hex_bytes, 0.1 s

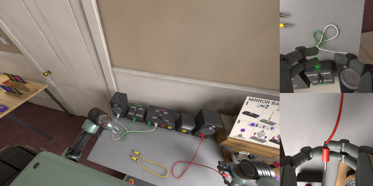R 493 743 55, 0 100 0, 16 0 99, 7, tips 0 -14 128, 12 9 130, -12 11 130. L -189 638 287, 9 99 15, -87 0 50, 27, tips 0 22 130, 12 -22 131, -12 -22 130. Base. Camera 815, 0 70 71, 100 0 0

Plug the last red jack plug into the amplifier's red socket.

8057FD7E1800800800FFF800800800800800800800800800800800800800800800C9E800800800800800800800800800800800800
